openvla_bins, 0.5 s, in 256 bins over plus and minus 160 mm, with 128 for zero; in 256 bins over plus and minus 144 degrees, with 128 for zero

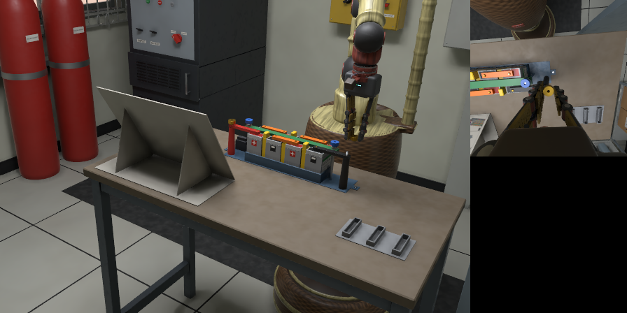R 352 -69 1426, -3 91 42, 81 27 -53, 22. Base. Camera 713, 2 -91 -42

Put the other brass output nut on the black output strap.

117 145 132 128 125 126 20 128 128 128
